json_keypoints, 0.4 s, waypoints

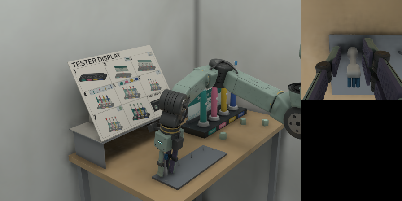R 553 332 883, 17 0 -99, 1 -100 0, 32. Base. Camera -83 1053 1442, 66 -69 -31, -73 -68 -4
{"arm": {"points": [532.0, 332.4, 1000.8, 552.5, 357.9, 882.5, 552.7, 306.1, 882.7]}, "base": [0.0, 0.0, 0.000]}

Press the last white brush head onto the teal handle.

{"arm": {"points": [532.2, 332.2, 1001.1, 552.7, 342.1, 882.8, 552.9, 322.1, 882.9]}}
